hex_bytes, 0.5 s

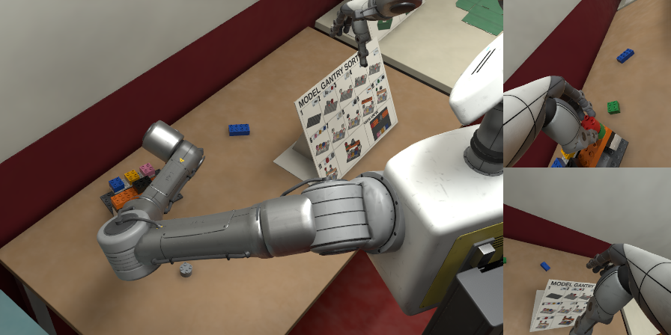R 277 805 1129, 0 100 0, -37 0 93, 104, tips 9 -10 133, 25 112 135, 7 113 135, -11 113 131. L -134 1178 1084, -1 100 4, 6 4 -100, 22, tips 15 -30 133, 27 -66 135, 7 -70 135, -11 -46 60. Base. Camera 1306, 5 74 67, 100 -7 0

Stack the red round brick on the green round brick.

7FA8078038008008000008008008008008008008008008008008008007E8821805800800800EF1800800800800800800800800800800800800800800800
